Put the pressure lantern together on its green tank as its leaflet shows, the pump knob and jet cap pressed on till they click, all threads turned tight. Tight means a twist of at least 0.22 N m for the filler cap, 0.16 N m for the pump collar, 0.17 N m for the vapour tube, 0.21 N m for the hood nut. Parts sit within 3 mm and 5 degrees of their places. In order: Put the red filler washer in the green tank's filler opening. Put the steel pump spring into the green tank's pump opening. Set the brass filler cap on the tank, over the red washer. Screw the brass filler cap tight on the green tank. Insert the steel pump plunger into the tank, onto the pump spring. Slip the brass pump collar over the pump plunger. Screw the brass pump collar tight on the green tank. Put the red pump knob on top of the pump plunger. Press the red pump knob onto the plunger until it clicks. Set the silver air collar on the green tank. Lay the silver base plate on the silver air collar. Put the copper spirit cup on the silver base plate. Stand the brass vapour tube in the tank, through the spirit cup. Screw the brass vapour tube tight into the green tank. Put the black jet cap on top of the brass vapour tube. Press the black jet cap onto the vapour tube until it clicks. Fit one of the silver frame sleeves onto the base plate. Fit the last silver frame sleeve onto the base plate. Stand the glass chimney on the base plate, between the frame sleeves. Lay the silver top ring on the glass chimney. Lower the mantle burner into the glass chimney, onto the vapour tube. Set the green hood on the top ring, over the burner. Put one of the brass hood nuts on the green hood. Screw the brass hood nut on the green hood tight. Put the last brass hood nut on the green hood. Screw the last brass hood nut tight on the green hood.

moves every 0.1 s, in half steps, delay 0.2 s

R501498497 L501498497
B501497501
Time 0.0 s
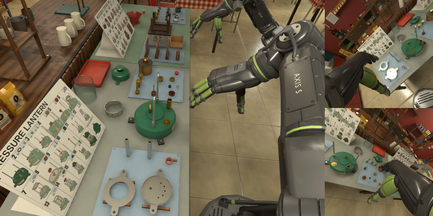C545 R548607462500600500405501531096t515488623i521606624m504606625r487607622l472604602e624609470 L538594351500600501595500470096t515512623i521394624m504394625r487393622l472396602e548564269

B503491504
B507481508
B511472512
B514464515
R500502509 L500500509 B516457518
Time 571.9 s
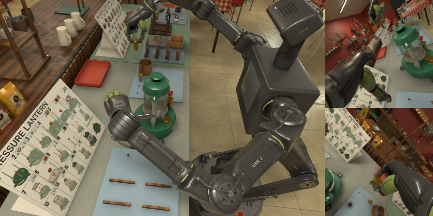C545 R474615466499600501401499485013t516527624i515564625m506545563r490543555l478542551e550597518 L471640381489592536529538412096t515524616i521382617m504382618r488381614l472386595e541634311

R502498502
hold
R504498480500498500500
R510498445500494500500
R514498421500492500500
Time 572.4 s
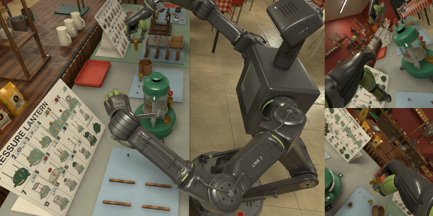C545 R474615466499600500401499485013t516527624i515564625m506545563r490543555l478542551e550597518 L471640381489593536529538412096t515524616i521382617m504382618r488381614l472386595e541634311

R519498414500492500500
R523498416500492502500
R529496417500492502500e485482459
R534496421500492502500e487480459
R538498423500492500500e487486459
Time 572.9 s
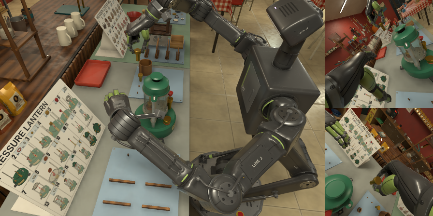C545 R478615444499600501402499478013t516527624i515564625m506545563r490543555l478542551e545595508 L471640381489593536529538412096t515524616i521382617m504382618r488381614l472386595e541634311

R540498425500492500500e489488459
R542498424500490500500e491488459
R544502428500490500500
R543506432500492502500
R537516441500494502500
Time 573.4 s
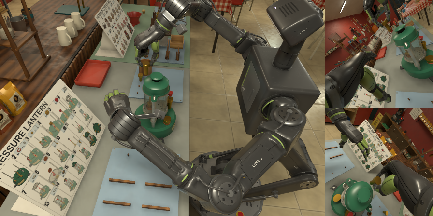C545 R489616421498600501405499470013t516527624i515564625m506545563r490543555l478542551e542590497 L471640381489592536529538412096t515524616i521382617m504382618r488381614l472386595e541634311

R530528453498496500500
R522536470498496500500
R513536485
R506532496
R502524502
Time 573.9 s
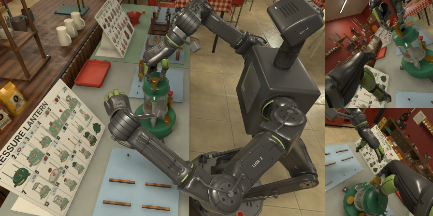C545 R496623408497600501406498465013t516527624i515564625m506545563r490543555l478542551e540591490 L471640381489592536529538412096t515524616i521382617m504382618r488381614l472386595e541634311

R504514502
hold
R502498502
hold
hold
hold
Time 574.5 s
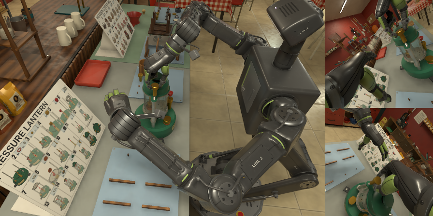C545 R497628408497600501406498465013t516527624i515564625m506545563r490543555l478542551e538594490 L471640381489592536529538412096t515524616i521382617m504382618r488381614l472386595e541634311

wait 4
R502498506
hold
hold
hold
R502498502502500500500
R500498504
hold
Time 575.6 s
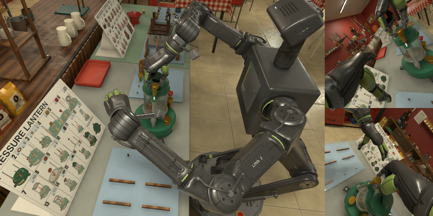C545 R496628408497600501406498465013t516527624i515564625m506545563r490543555l478542551e539594490 L471640381489592536529538412096t515524616i521382617m504382618r488381614l472386595e541634311

hold
R502498502
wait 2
R502498500498500498500
hold
R502496500
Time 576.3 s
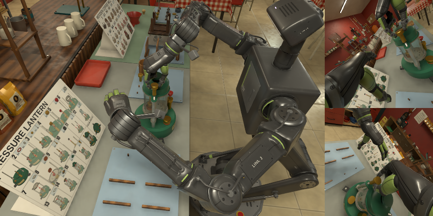C545 R496628408497600502406498465013t516527624i515564625m506545563r490543555l478542551e538594490 L471640381489592536529538412096t515524616i521382617m504382618r488381614l472386595e541634311

hold
hold
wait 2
R502498502
R502502502
R502504502
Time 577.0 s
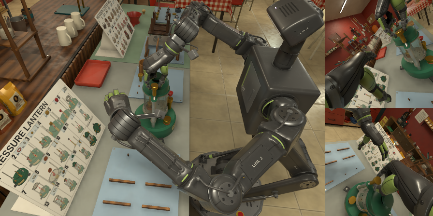C545 R496628408498600501406499465013t516527624i515564625m506545563r490543555l478542551e538594490 L471640381489592536529538412096t515524616i521382617m504382618r488381614l472386595e541634311

R502502504e502494500
R502502504t500515496e502494500
R504502502e498502500
R504504502
R502502502
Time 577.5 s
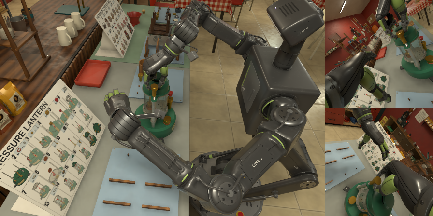C545 R496630408498600501406499465013t516527624i515564625m506545563r490543555l478542551e539593490 L471640381489592536529538412096t515524616i521382617m504382618r488381614l472386595e541634311

R502502502
R504502502
R504502502
R502504502
R502504502
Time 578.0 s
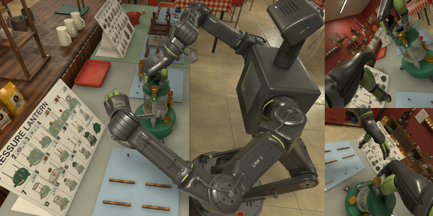C545 R496631408498600501406499465013t515527624i515564625m506545563r490543555l478542551e538594490 L471640381489592536529538412096t515524616i521382617m504382618r488381614l472386595e542633311

R502504502
R502502502
R502502502
hold
R502500502
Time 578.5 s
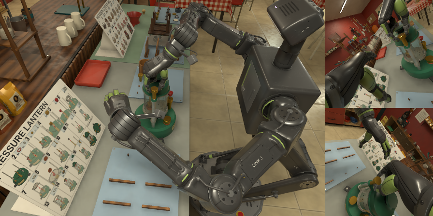C545 R496633408498600501406499465013t515527624i515564625m506545563r490543555l478542551e538595491 L471640381489592536529538412096t515524616i521382617m504382618r488381614l472386595e542633311

R502502502
R502504502
R502498502
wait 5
Rt501507498i501493498m500500501r500500501l500500501
Rt500496500i500504500m500500502r500499502
Rt498495500i501505500m500500503r500499502l500499502
Rt493497500i506503500r500499502l501499502
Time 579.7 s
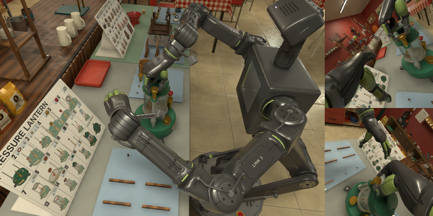C545 R496633408498600501406499465013t515527624i515564625m506545563r490543556l478542551e538596491 L471640381489592536529538412096t515524616i521382617m504382618r488381614l472386595e541633311

Rt488502500i512498500m500500502r500500502
Rt485507500i514493500m500500502l501500502
R502496504t490509500i510492500r500500501
Rt498509500i502492499m500500502r500500501
Rt506511500i495489498
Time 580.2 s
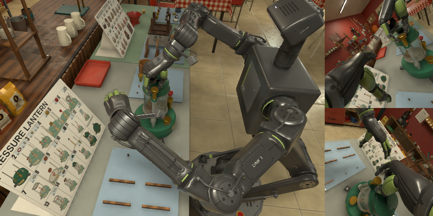C545 R496633408498600501406499465015t503526624i528565625m506545567r490542559l478541554e538596491 L471640381489592536529538412096t515524616i521382617m504382618r488381614l472386595e541633311

Rt510512499i493488497r500500501l500500501
Rt511508499i494491497
Rt511507499
Rt511507498i494491496
Rt512508498i494491496
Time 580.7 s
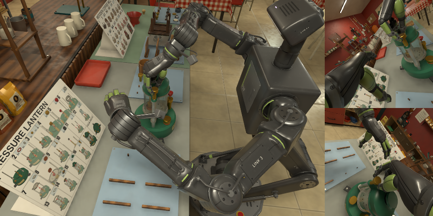C545 R496633408498600501406499465004t501533624i529558625m506545568r490542561l478541556e538596491 L471640381489592536529538412096t515524616i521382617m504382618r488381614l472386595e542633311

Rt513509498i493491496m500500501
R502498502t513510497i493491496
Rt512511497i493490496
Rt511513496i495489496
Rt510514496r500500501
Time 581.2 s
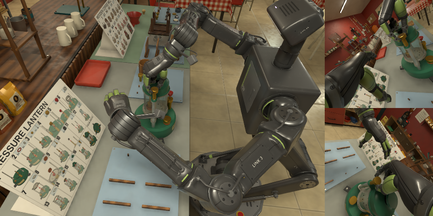C545 R496633408498600501406499465010t506529625i524562626m506545569r490542561l478541556e538596491 L471640381489592536529538412096t515524616i521382617m504382618r488381614l472386595e542633311

Rt505500500i498501500
Rt502497500i498504500
Rt501496500i499505500
Rt496497499i503503499
Rt489501500i510500500
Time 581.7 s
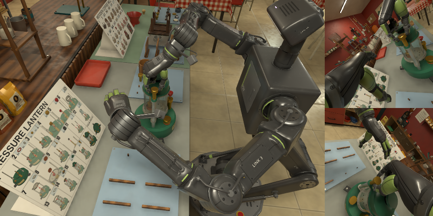C545 R496633408498600501406499465015t516525625i515566625m506545569r490542562l478541556e538596491 L471640381489592536529538412096t515524616i521382617m504382618r488381614l472386595e542633311

Rt484505500i515495500
Rt485508500i513492500
Rt493509499i506491499
Rt503511499i498490498
Rt509512499i493488497
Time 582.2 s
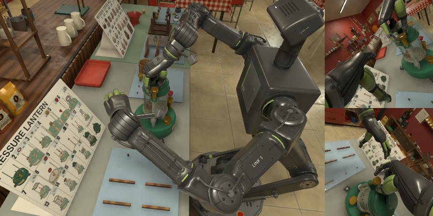C545 R496633408498600501406499465013t500527625i530564625m506545569r490542562l478541556e538596491 L471640381489592536529538412096t515524616i521382617m504382618r488381614l472386595e542633311

Rt512508500
hold
Rt511507499i494492497
Rt511508498i493492496
Rt512508497i493492496
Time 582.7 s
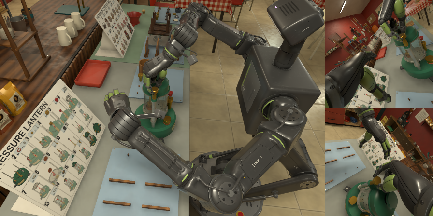C545 R496633408498600501406499465004t502533625i529558625m506545569r490542562l478541556e538596491 L471640381489592536529538412096t515524616i521382617m504382618r488381614l472386595e541633311

Rt513510497i494491496
Rt513511497i494491496
Rt512512496i494490496
Rt511513496
Rt505500500i497501500
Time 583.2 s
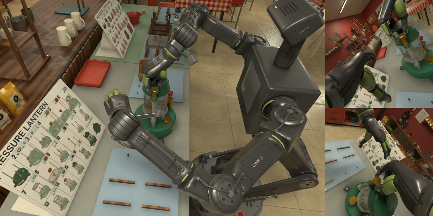C545 R496633408498600501406499465011t509528624i521562625m506545569r490542562l478541556e538596491 L471640381489592536529538412096t515524616i521382617m504382618r488381614l472386595e541633311

Rt503498500i499503500
Rt502496500i499505500
Rt499497500i501503500
Rt492499500i507501500
Rt485504500i513497500
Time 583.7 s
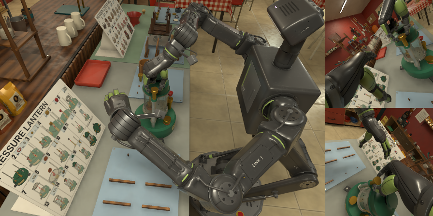C545 R496633408498600501406499465016t516525625i515566625m506545569r490542562l478541556e538596491 L471640381489592536529538412096t515524616i521382617m504382618r488381614l472386595e542633311

Rt484508500i515493500
Rt490509500i510492500
Rt499510499i501491499
Rt507512499i494488497
Rt510512498i492488496
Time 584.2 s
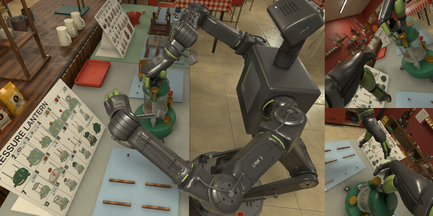C545 R496633408498600501406499465012t500528625i531564625m506545569r490542562l478541556e538596491 L471640381489592536529538412096t515524616i521382617m504382618r488381614l472386595e542633311

Rt511507499i494491497
R502498502t511507499i494492497
Rt512507499
Rt512508498i494492496
Rt512509497i493492496
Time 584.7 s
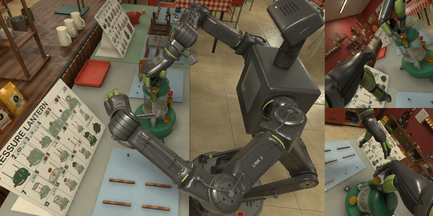C545 R496633408498600501406499465005t502532624i528558625m506545569r490542562l478541556e538596491 L471640381489592536529538412096t515524616i521382617m504382618r488381614l472386595e541633311

Rt513510497i493491496
Rt512512496i494490496
Rt511513496i496489496
Rt509514496
Rt504499500i498502500
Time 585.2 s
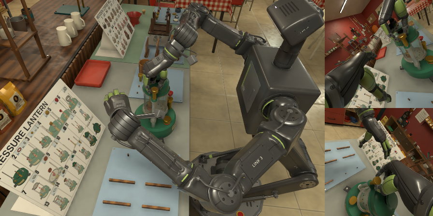C545 R496633408498600501406499465011t509528624i520563625m506545569r490542562l478541556e538596491 L471640381489592536529538412096t515524616i521382617m504382618r488381614l472386595e542633311

Rt502496500i499505500
Rt501496500
Rt495498500i504502500
Rt488501500i511499500
Rt484506500i515494500
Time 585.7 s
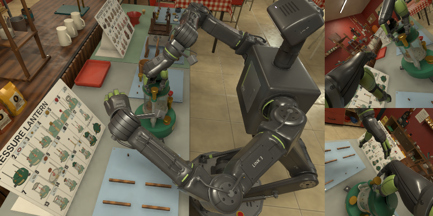C545 R496633408498600501406499465017t516525624i515567625m506545569r490542562l478541556e538596491 L471640381489592536529538412096t515524616i521382617m504382618r488381614l472386595e542633311

Rt486508500i513493500
Rt495509499i504491499
Rt504511499i496489498
Rt510513499i493487497
Rt511508500i494491498
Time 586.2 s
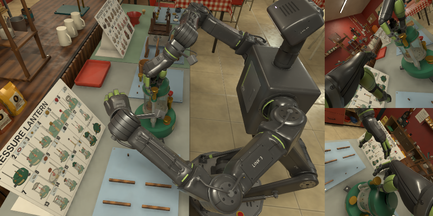C545 R496633408498600501406499465010t498529625i532562625m506545569r490542562l478541556e538596491 L471640381489592536529538412096t515524616i521382617m504382618r488381614l472386595e542633311

Rt511507500i494492497
R502500502t511506499
Rt511507498i494492496
Rt512508497i493492496
Rt512510497i493491496
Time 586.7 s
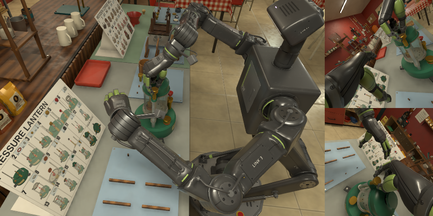C545 R496633408498600501406499465005t503532625i527559626m506545569r490542562l478541556e538596491 L471640381489592536529538412096t515524616i521382617m504382618r488381614l472386595e541633311

Rt513511497i494490496
Rt511513496i495489496
Rt510514496
Rt505500500i498501500
Rt503497500i499504500
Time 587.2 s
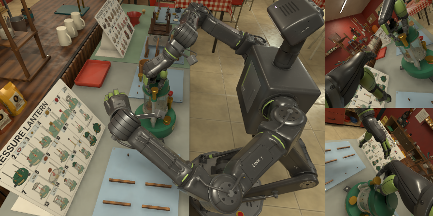C545 R496633408498600501406499465012t512527625i517563625m506545569r490542562l478541556e538596491 L471640381489592536529538412096t515524616i521382617m504382618r488381614l472386595e541633311

Rt502496500i499505500
Rt498497499i502503499
Rt490500500i508500500
Rt484504500i514496500
Rt484508500i514493500
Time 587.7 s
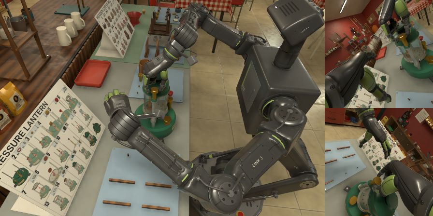C545 R496633408498600501406499465019t516523624i515568625m506545569r490542562l478541556e538596491 L471640381489592536529538412096t515524616i521382617m504382618r488381614l472386595e542633311

Rt492509499i508492499
Rt502510499i500491498
Rt508512499i494488497
Rt510512499i493488497
Rt511508500i494492498
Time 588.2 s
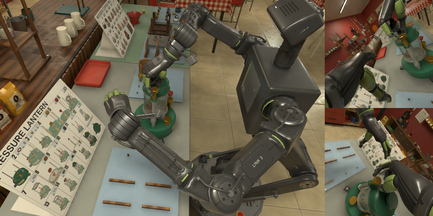C545 R496633408498600501406499465005t499532624i531559624m506545569r490542562l478541556e538596491 L471640381489592536529538412096t515524616i521382617m504382618r488381614l472386595e542633311

Rt510506499
Rt511506499i494493497
Rt512508498i494492496
Rt512509497i493492496
Rt512510497i493491496
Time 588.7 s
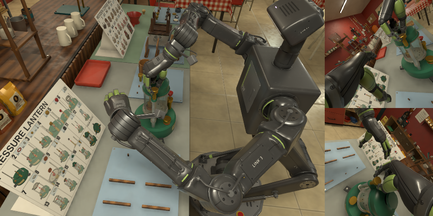C545 R496633408498600501406499465006t503532625i527559625m506545569r490542562l478541556e538596491 L471640381489592536529538412096t515524616i521382617m504382618r488381614l472386595e541633311

Rt512512496i494490496
Rt511513496
hold
Rt503499499i498502500
Rt502496500i499505500
